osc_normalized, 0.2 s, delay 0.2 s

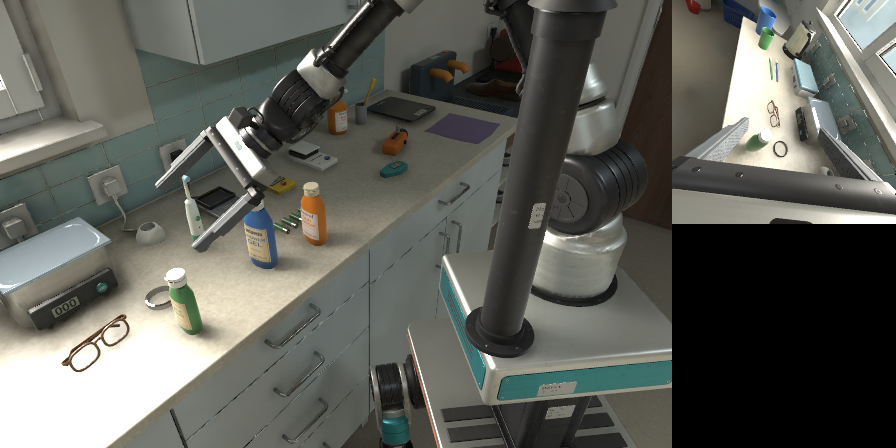R 168 595 256, -18 78 -60, 77 49 40, 128. Camera -518 377 678, 82 -5 -56, -8 -100 -4

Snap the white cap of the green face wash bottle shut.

[0.000, 0.000, 0.000, 0.000, 0.000, 0.000, -1.00]
